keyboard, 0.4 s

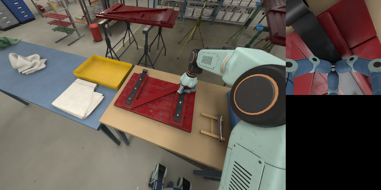R 263 531 411, 0 100 -1, 15 -1 -99, 8, tips 0 -12 132, 10 5 132, -10 5 132. Base. Camera 582, 0 81 58, 100 0 0

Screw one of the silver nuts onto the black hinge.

> a1 f3 q13 z2 thumb 0 -9 4 index 11 7 6 middle -10 7 7
